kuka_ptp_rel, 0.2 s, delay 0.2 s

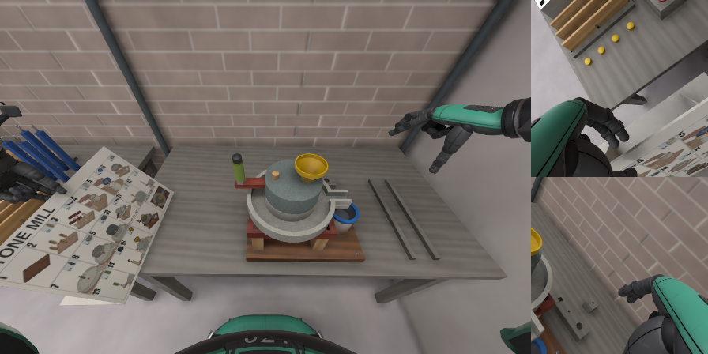R joints 42 111 -38 123 113 -31 -11, 445 -345 390, 23 11 -97, 88 40 26, 96, tips 15 -12 123, 24 106 124, 6 106 125, -10 40 66, -21 39 59. L joints 23 70 -1 80 61 -103 79, 417 568 264, 0 -51 -86, 1 -86 51, 30, tips 15 -24 125, 23 -69 126, 6 -69 125, -10 -40 66, -21 -39 60. Torso joints 302. Base. Head 0 42. Camera 113 0 638, 69 0 -72, 0 -100 0

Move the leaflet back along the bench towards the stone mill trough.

L: PTP_REL {A1 0.11, A2 -0.10, A3 -0.15, A4 -0.04, A5 -0.08, A6 0.06, A7 0.03}
L: GRIP(29.7)
